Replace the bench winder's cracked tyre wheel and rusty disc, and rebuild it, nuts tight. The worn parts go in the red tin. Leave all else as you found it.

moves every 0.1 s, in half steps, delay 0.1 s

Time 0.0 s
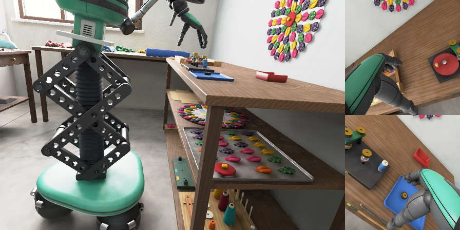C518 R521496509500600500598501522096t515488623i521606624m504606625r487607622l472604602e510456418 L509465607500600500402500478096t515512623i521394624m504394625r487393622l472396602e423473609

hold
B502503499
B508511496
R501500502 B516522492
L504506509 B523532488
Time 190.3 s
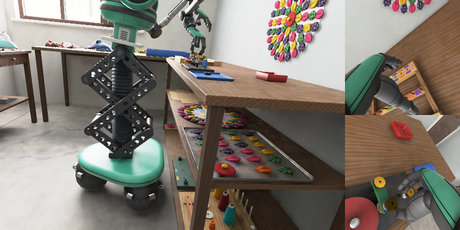C518 R536505558500600500568500427038t510518624i523571626m506571625r490540566l478539559e531431498 L550465647500600500400500491096t515512623i521394624m504394625r487393622l472396602e464473660

R527500497t503505500
R525500507t505505500
R521500517t507503500
R513500525t508500501
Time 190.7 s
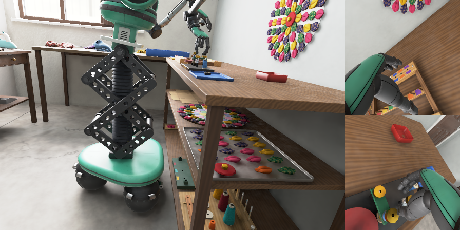C518 R541505557500600500568500427030t509526623i523571626m506571625r490540566l478539559e532431495 L550465647500600500400500491096t515512623i521394624m504394625r487393622l472396602e464473660

R504500529t508497501
R491502530t506494502e497516528
R480502524t504492501e499522518
R474500516t501491501e499522513
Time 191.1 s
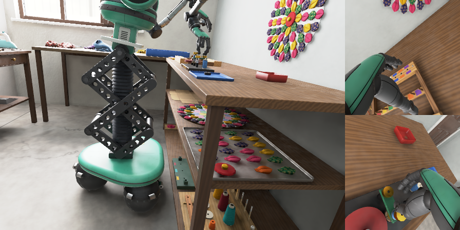C518 R542505563500600500568500426027t519529624i523571626m506571625r490540566l478539559e531433500 L550466647500600500400500491096t515512623i521394624m504394625r487393622l472396602e464473660

R470500502t498491501
R471500493t496492501
R475500482t493494501
R481500476t492498500e502484484
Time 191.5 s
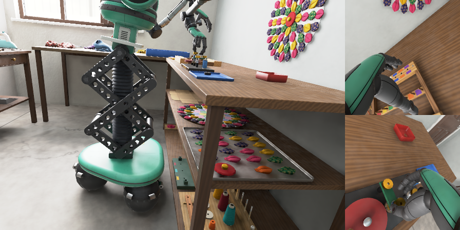C518 R537505563500600500568500426038t522518625i523571626m506571625r490540566l478539559e531435501 L550466648500600500400500491096t515512623i521394624m504394625r487393622l472396602e464473660

R494500472t491502500e501474482
R505500472t493506499e501480482
R516500478t495509499e501484482
R524498485t499510499e502494484
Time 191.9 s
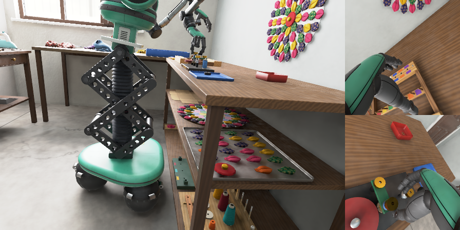C518 R536505558500600500568500427041t511515625i523571626m506571625r490540566l478539559e532432498 L549466647500600500400500491096t515512623i521394624m504394625r487393622l472396602e464473660

R527498497t503509499e500498496
R527500506t506508499
R522500516t508506500
R513502525t508502501
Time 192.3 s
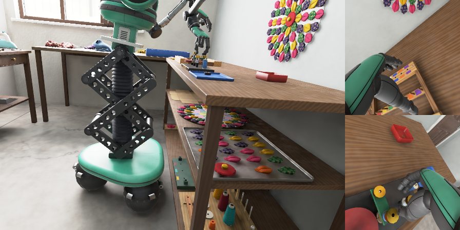C518 R542504557500600500568500427030t509526623i523571626m506571625r490540566l478539559e532431496 L550465647500600500400500491096t515512623i521394624m504394625r487393622l472396602e464473660

R502500530t508498501
R492500527t504496501e498516520
R482500519t502494501e500524515
R475500513t500494501e500524511
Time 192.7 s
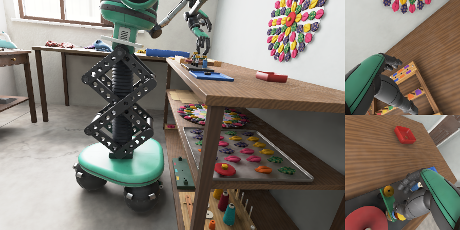C518 R542505563499600500568500427029t518527624i523571626m506571625r490540566l478539559e531433500 L550466647500600500400500491096t515512623i521394624m504394625r487393622l472396602e464473660

R465500511t498495501e499528513
R460500509t495496500e500532509
R475498502t495498500e500522504
R491498500t497500500
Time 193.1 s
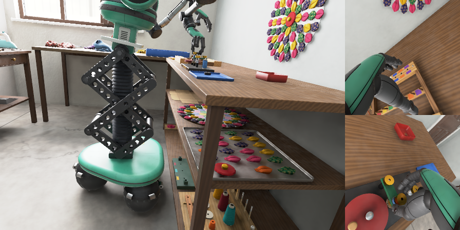C518 R535505565500600500568500427035t517521625i523571626m506571625r490540566l478539559e531439503 L550465647500600500400500491096t515512623i521394624m504394625r487393622l472396602e464473660

Rt499501500
hold
R501500497
R503500481e503484486
R505500467e504468474
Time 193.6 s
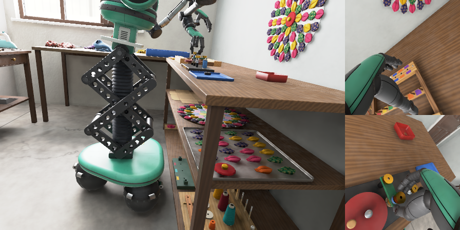C518 R534505565500600500568500427035t515522625i523571626m506571625r490540566l478539559e531440502 L550466647500600500400500491096t515512623i521394624m504394625r487393622l472396602e464473660

R506500465e503468472
R511500469e502474475
R519500479t502506499e501478482
R527498486t504506499e500482489
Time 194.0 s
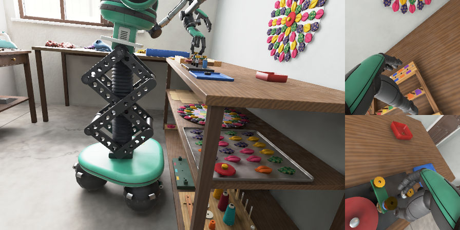C518 R536505558500600500568500427037t512519625i523571626m506571625r490540566l478539559e532433497 L549465647500600500400500491096t515512623i521394624m504394625r487393622l472396602e464473660

R528498499t505505500e499492498
R528498510e498494505
R520500520t505499501e497500514
R511500526t504496501e497506523
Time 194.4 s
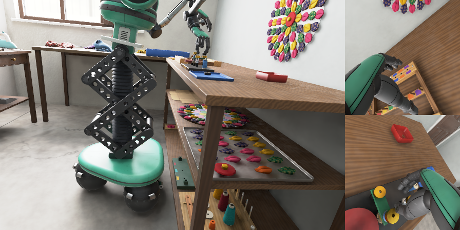C518 R542504557500600500568500427028t515528624i523571626m506571625r490540566l478539559e532431496 L550465647500600500400500491096t515512623i521394624m504394625r487393622l472396602e464473660

R500502526t502494501e498516525
R491502526t500493501e499520518
R483500521e498520520
R475500513t497495500e499520513
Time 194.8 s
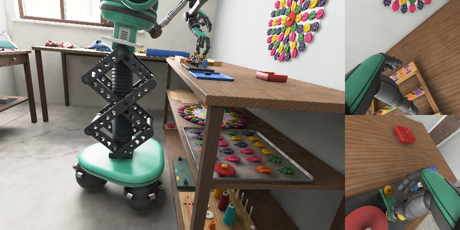C518 R542505563499600500568500427032t519524625i523571626m506571625r490540566l478539559e531433500 L550466647500600500400500491096t515512623i521394624m504394625r487393622l472396602e464473660

R465498511t496496500e500526509
R460498509t496503500i500496500m500498501e500532509
R476498504t498501500i500494500m500496501e500522504
Rt499501500i500494500m500495500
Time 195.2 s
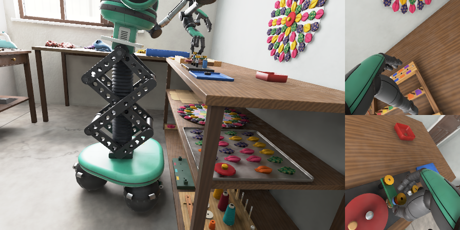C518 R535504565500600500568500427033t516521625i523569626m506570626r490540566l478539559e531439503 L550465647500600500400500491096t515512623i521394624m504394625r487393622l472396602e464473660

R500500500i500495500m500494500
Rt500506499i500498499m500498499
Rt501513497i500495498m500496498r500501498l501500499
Rt501519496i499493498m500494497r500500497l501500497
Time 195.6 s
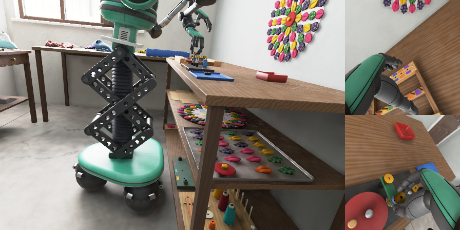C518 R534505565500600500568500427026t515524624i523564625m506565625r490540566l478539559e531440503 L550466647500600500400500491096t515512623i521394624m504394625r487393622l472396602e464473660

Rt501518495i499491497m500492497r500500497
R500498500500494500500r500500497
R500498500500458500500t502517495i499489497m499491497r500500497l501500498e503466481
R500498500500418500500l501501498e504438459
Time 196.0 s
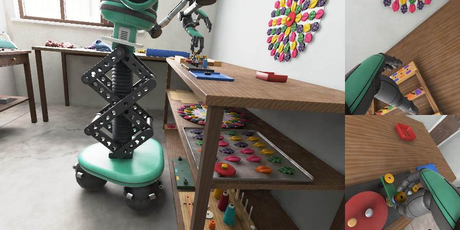C518 R534505566500600500572500431020t515529624i524563625m507564625r490540562l479540556e531440502 L550466647500600500400500491096t515512623i521394624m504394625r487393622l472396602e464473660

R499494498501402497500r500500497l500501498
R499490498501406497500i498491497l500500498
R499492498500442500500
R500496500500480500500r500501497l500501498
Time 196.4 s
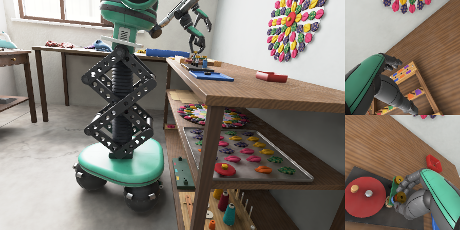C518 R534504565500600500600500491020t515528624i524562625m506564625r490540559l479540553e532430491 L550465647500600500400500491096t515512623i521394624m504394625r487393622l472396602e464473660

Rt502515496i499492498m500493498l500501498
Rt502512497i499494498m500495498
Rr500501499l500501499
R499488498
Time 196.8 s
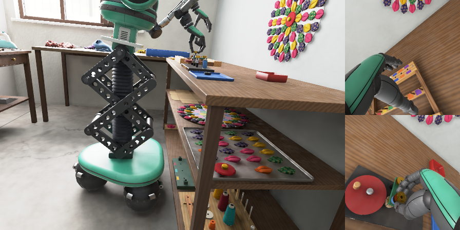C518 R534503566500600500600500494020t515528624i524563625m506564625r490541557l478541551e532429488 L550466648500600500400500491096t515512623i521394624m504394625r487393622l472396602e464473660

R504476500500500500500r500502499
R537470504500494500500
R572472506500490500500
R599492507500488500500
